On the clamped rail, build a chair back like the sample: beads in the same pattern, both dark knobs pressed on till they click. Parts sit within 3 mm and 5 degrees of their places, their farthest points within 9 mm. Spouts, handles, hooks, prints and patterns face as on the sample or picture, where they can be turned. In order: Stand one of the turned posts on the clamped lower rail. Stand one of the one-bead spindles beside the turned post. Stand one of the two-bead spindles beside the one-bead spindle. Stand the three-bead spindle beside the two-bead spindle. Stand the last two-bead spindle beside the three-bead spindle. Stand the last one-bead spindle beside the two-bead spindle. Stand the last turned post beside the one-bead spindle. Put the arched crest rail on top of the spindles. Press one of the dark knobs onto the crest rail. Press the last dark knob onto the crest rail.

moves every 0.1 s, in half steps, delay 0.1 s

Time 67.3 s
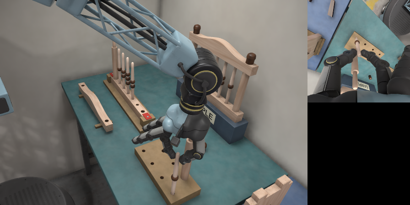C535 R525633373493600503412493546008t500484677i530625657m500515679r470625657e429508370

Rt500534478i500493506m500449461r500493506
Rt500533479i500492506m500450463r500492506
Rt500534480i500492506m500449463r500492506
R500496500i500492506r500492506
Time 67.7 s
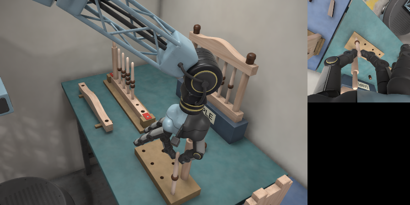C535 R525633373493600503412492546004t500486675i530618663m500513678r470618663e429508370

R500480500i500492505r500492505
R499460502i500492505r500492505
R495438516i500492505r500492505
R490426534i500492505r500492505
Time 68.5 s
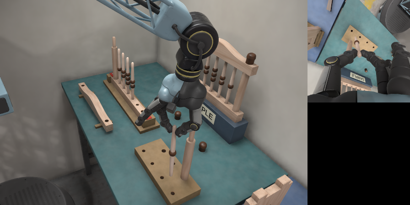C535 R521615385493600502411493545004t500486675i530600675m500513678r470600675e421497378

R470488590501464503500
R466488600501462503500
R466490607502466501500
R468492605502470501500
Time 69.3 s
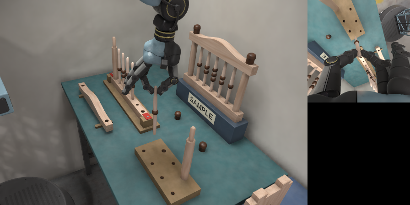C535 R507611429492600499400492499004t500486675i530599675m500513678r470599675e418489392

R466498604501470503500e511500526
R467498603502466501500e514502530
R470498597502464501500
R471500589502464501500
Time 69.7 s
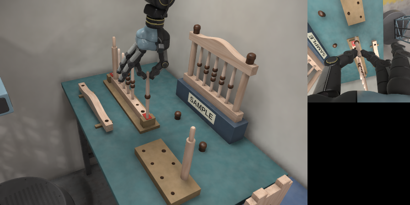C535 R500611451492600497403492476004t500486675i530599675m500513678r470599675e419488399

R473502582502468501500
R473504582502476501500
R473506585502486501500
R474508584
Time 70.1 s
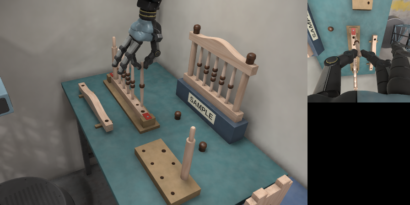C535 R494611470492600496412491454004t500486675i530599675m500513678r470599675e423489406

R480514564
R487516539
R494512517
hold
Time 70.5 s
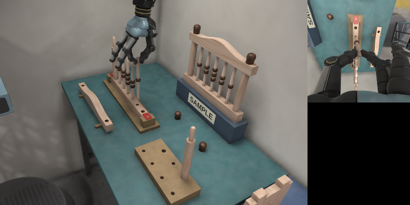C535 R490614485492600496413491452004t500486675i530599675m500513678r470599675e427491413

hold
hold
hold
hold
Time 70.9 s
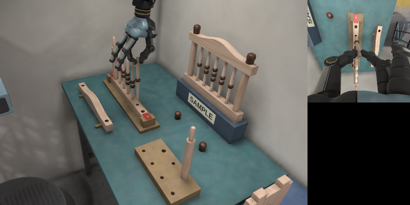C535 R490614485492600496413491452004t500486675i530599675m500513678r470599675e427491413

hold
R500514500497500501500
R502530501
R503534502499500502500
R502528501
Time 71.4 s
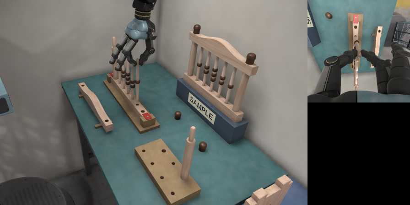C535 R490619485491599495413490453004t500486675i530599675m500513678r470599675e430493414

R500524500
R498522499
R498522499
R500526500
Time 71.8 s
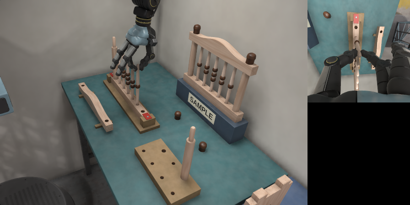C535 R490623485491599495413490452004t500486675i530599675m500513678r470599675e431495414

R500528500
R500526500
R499518497
Rt500532481m500448462
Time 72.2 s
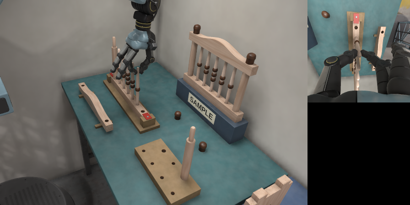C535 R490627485491599495413490452004t500486675i530599675m500513678r470599675e433497414

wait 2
R500504500t500517492m500470485
R500500500t500500501m500499500
R500500500t500499500m500500501
R498500499m500500499
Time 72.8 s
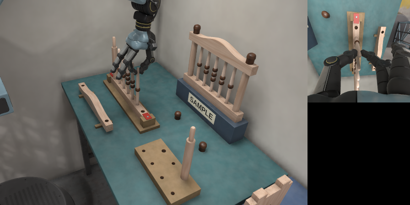C535 R490627485491599495413490452008t500484675i530599675m500516679r470599675e433497414

Rt500500499m500499499
Rt500500499m500500499
Rt500496499i500502499m500504499r500502499
Rt500497500i500511493m500501499r500511493
R500486500t500494501i500512493m500504500r500512493
R501466498t500493501i500514491m500506500r500514491
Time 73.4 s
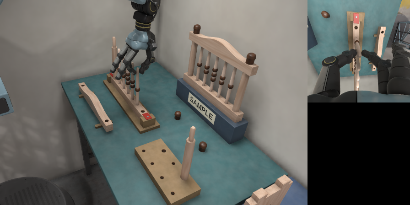C535 R490627485491599495413490452013t500481675i530603673m500518678r470603673e433496414

R507446485t500490501i500512491m500509500r500513491
R516436468t500489500i500510491m500510500
R527444444499506502500t500490500i500508493m500509500r500505495
R537462424500514500500i500509492r500505496
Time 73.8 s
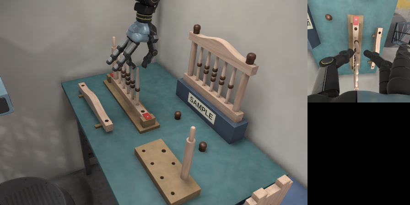C535 R493615480491599495412490453034t500470676i530617663m500528678r470618663e427491410

R544476414500524500500
R545480408498532499500i500505496
R545484405498536499500i500504496r500505496
R547484402498536499500i500502498r500504496
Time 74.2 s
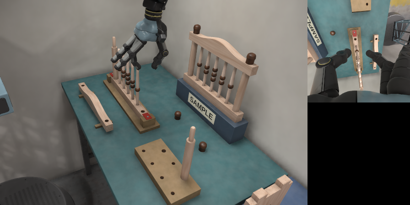C535 R502609461491600496405490471043t500466676i530623658m500532678r470621660e423490403

R550486397498534499500
R549488398501530498500e499510461
R549488398501530498500e502512461
R549488398498530499500e505512467
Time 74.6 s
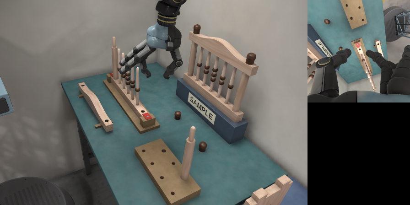C535 R511607442491600499401491492043t500466676i530625657m500532678r470624657e422491397

R548490400498532499500
R547492402498534499500
R544494407498538499500
R541498419499538497500
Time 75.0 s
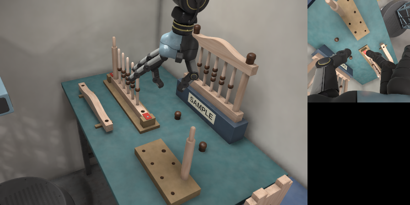C535 R522604418491600501402491520043t500465676i530625657m500532678r470625657e425495389

R537500424498534496500
R537504421497528498500
R539514418498518499500
R541524419500508500500
